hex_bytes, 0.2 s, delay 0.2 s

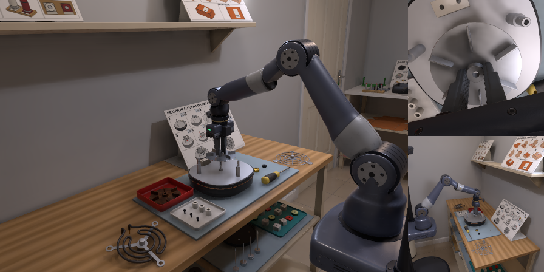R 45 426 1079, 0 100 1, 72 0 69, 21. Base. Camera 571, -2 31 95, 100 5 0

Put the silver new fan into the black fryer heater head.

8087FA8087FF7FF7E7FEF800800800
